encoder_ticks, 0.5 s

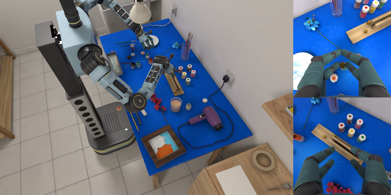R joints 35 46 -50 107 46 -64 106, 529 -150 159, 44 28 -85, 53 -85 -1, 37, tips 19 -24 131, 19 28 131, -19 29 131, -19 -28 132. L joints 80 54 -114 107 47 -34 134, 514 168 120, 46 -29 -84, -54 -84 -1, 0, tips 18 4 130, 19 -9 130, -19 -13 131, -19 15 131. Torso joints 760. Base. Camera 101 -956 1185, 17 54 -83, 93 -36 -5
2441,2567,1480,3268,2576,1314,3258,37,19,-24,131,19,28,131,-19,29,131,-19,-28,132,2963,2662,749,3266,2588,1659,3573,0,18,4,130,19,-9,130,-19,-13,131,-19,15,131,760,0,0,2048

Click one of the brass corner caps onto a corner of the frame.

2504,2424,1435,3094,2566,1321,3183,16,19,-21,131,19,21,131,-19,21,131,-19,-21,131,2967,2884,756,3432,2522,1640,3603,0,18,1,129,19,-6,129,-19,-9,130,-19,11,130,760,0,0,2048
